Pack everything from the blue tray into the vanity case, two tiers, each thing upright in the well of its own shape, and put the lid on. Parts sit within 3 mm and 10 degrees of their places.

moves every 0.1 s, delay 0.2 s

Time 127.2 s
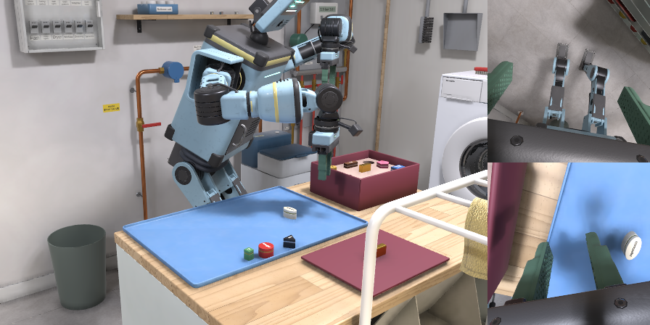C516 R551607578501600500453500412036e472557593 L580566736499600500462500408110e605523808

R466526480500516500500
R480526488500509500500
R491520495500504501500
hold
hold
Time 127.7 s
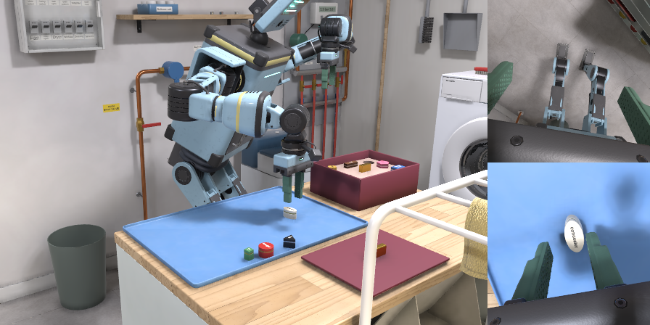C516 R532619567501600500430501429036e460556594 L580566736499600500462500408110e605523808

hold
R500500500
hold
R500502500
R499505501
R498509502
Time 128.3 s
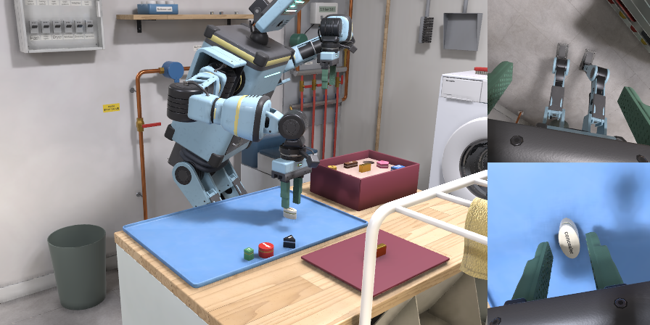C516 R532621567500600500429500429036e460556594 L580566736499600500462500408110e605523808

R499510501
R500509500
R500508500500499500500
R500507500
R500504500
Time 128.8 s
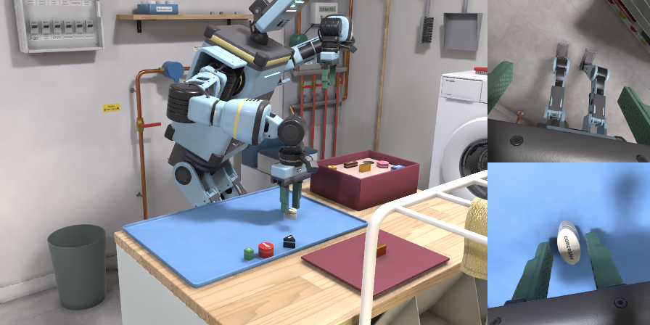C516 R532625567500600500429500429036e460557594 L580566736499600500462500408110e605523808

hold
R500500500500500500479
hold
hold
hold
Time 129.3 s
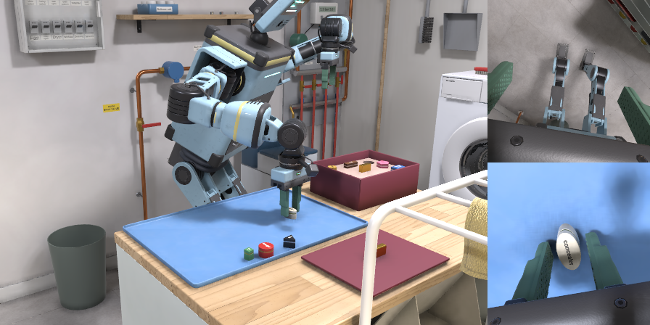C516 R532626567500600500430500429022e460557594 L580566736499600500462500408110e605523808

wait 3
R500498501
R503487502500498500500
R507474505500494499500
R515468514500486500500
R524468522500478500500
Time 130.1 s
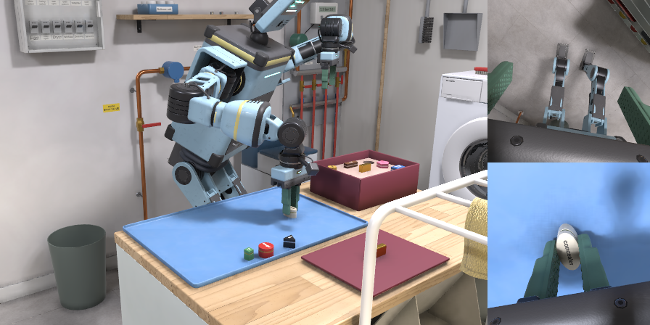C516 R533623568501600500432500427021e460556594 L580566736499600500462500408110e605523808

R531471527500473500500e521500496
R533476529500470500500e526500496
R534480531500469501500e532500496
R535484531500469501500
R536485531500468500500
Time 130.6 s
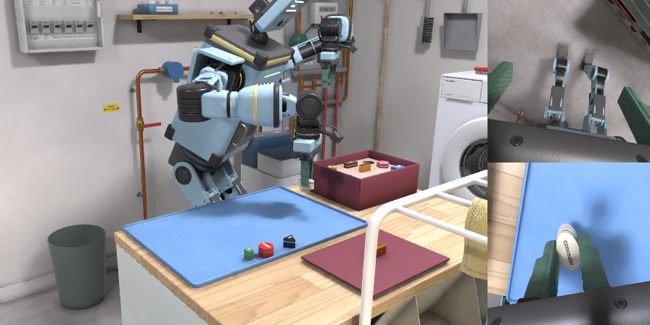C516 R547607581501600500471500404021e472556592 L580566736499600500462500408110e605524808

R536487532501467500500
R536491532501467500500
R536495532500468499500
R531502527500473499500
R524510522500478500500
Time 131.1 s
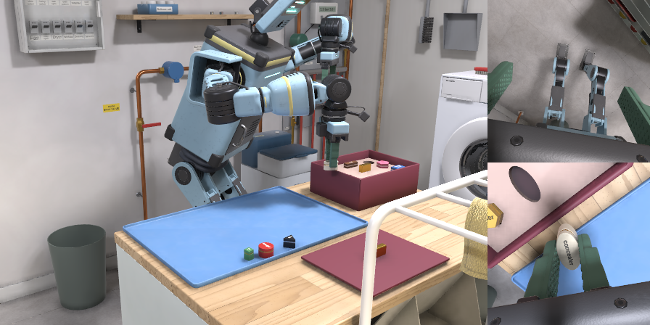C516 R567600598500600500532500405021e492558593 L580566736499600500462500408110e605524808

R515517514500486500500
R507519506500494499500
R502513501
hold
R500500500500500500500
